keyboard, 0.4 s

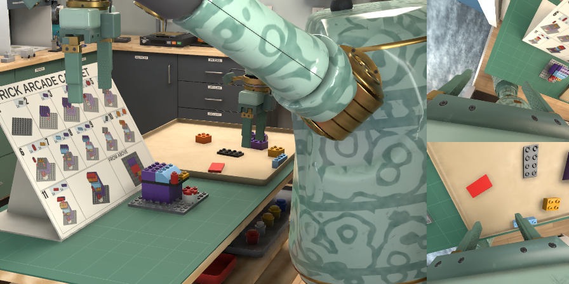R 100 418 1644, -5 100 2, 43 1 90, 73. L -183 193 1063, 0 100 0, 20 0 98, 110. Base. Camera 499, 0 25 97, 100 -1 0

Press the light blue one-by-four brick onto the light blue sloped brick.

R> d51 f18 w33 k1 e1 l2
